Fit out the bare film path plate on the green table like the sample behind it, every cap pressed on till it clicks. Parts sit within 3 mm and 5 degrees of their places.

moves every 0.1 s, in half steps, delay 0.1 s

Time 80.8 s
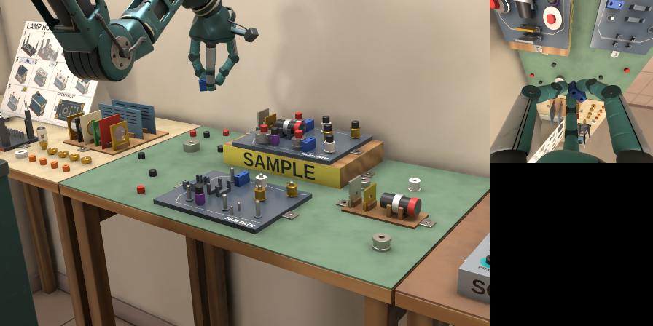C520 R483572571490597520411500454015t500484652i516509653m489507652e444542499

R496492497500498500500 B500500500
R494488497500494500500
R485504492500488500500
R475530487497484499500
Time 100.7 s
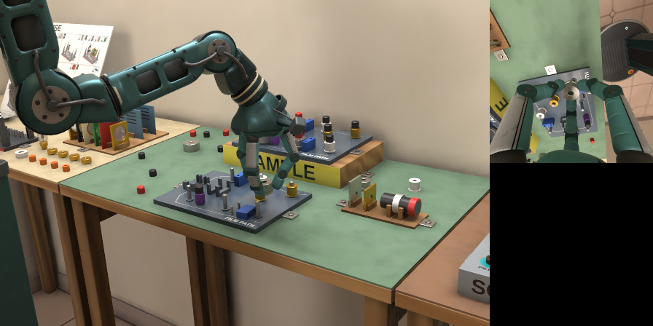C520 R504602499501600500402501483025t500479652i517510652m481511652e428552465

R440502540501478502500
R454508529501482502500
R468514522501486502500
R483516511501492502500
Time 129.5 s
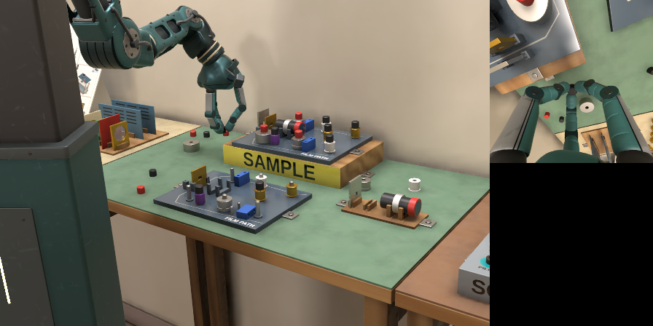C520 R487602587500600501400500501011t500488652i513508652m487507652e442544527

R534484400498508501500
R534490400
R533498398500506500500
R533504398500508500500
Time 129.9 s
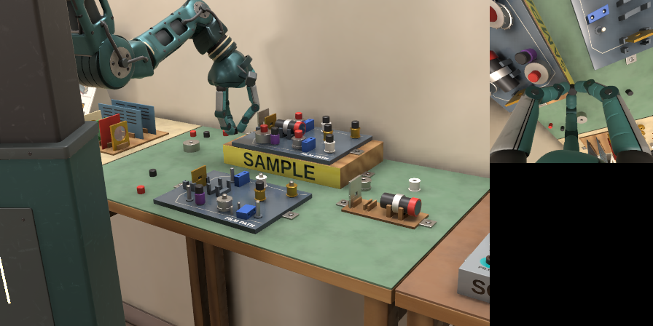C520 R494597566500600501400500506011t500488652i513508652m487507652e440549513

R533510402497508499500
R533512405497506499500
R529516416500506500500
R524520430500506500500
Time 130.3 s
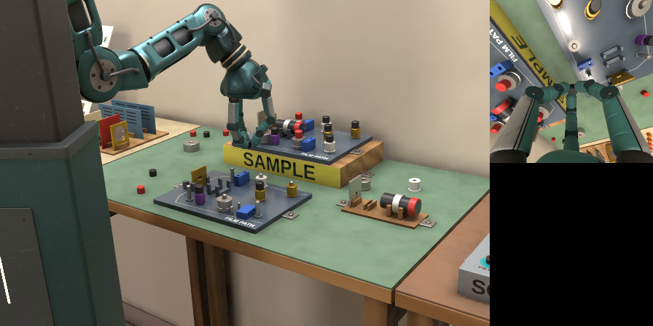C520 R501599546499600500401499511011t500488652i513508652m487507652e436551503

R519524447
R511524462499504498500
R506520478
R502516492
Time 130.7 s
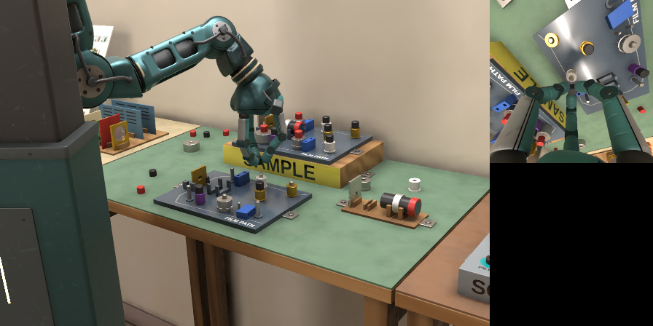C520 R505603534499600501401499514011t500488652i513508652m487507652e434552499

hold
hold
hold
R503502501
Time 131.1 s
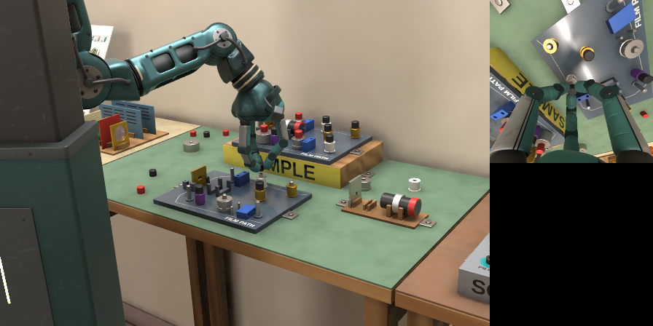C520 R506605533500600501401500514011t500488652i513508652m487507652e433552498

R504504500
R504504500
R503506501
R500512500
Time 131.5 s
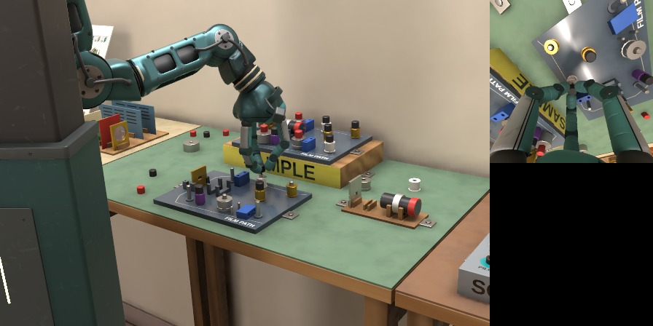C520 R506606533500600501401500514011t500488652i513508652m487507652e434552499

R500516500
hold
hold
hold
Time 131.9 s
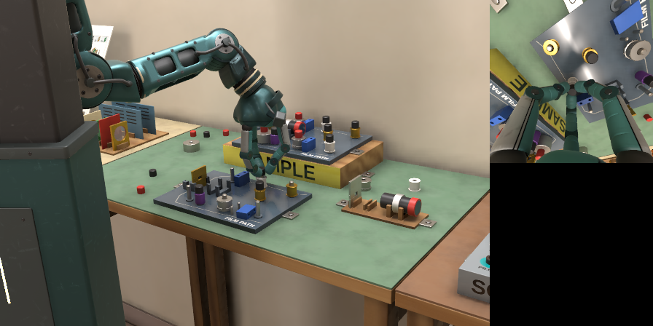C520 R506608533500600501401500514011t500488652i513508652m488507652e434552499

R500508500t500508496i489494494m510495494
R500510500t500516491i480488487m520489487
R500514500t500524485i470483477m529484478
R500516500i470482476m530483477
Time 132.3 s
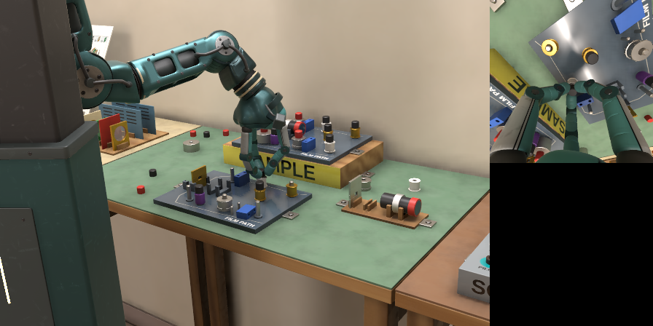C520 R506609533500600501401500514010t500489651i513507652m488507651e434552499

R500522500
R500528500
R500530500t500522486
R500526500
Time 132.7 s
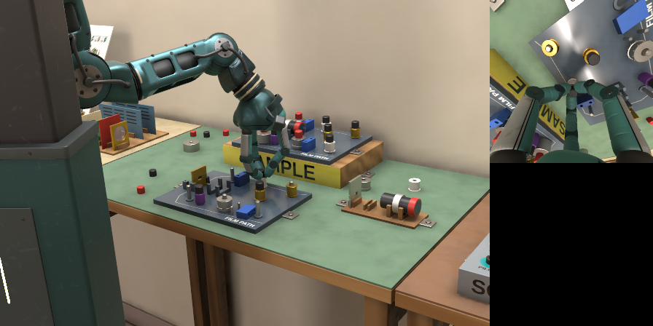C520 R506610533501600501401501514009t500490651i512507651m488507651e434552499

R500512500
R500496500
R500494500
hold
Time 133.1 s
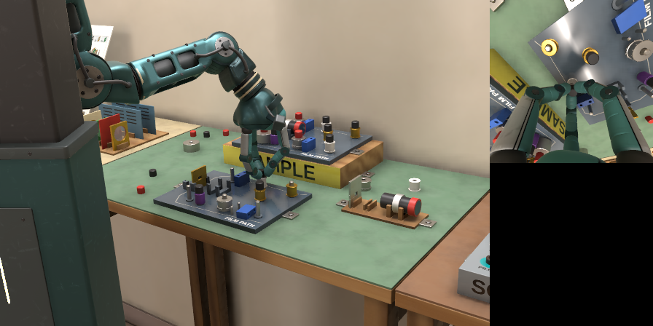C520 R506609533500600501401500515009t500490651i512507651m488507651e434552499

R500496500500500500500
hold
Rt500517489i477486484m523487484
Rt500506497i491495496m509495496
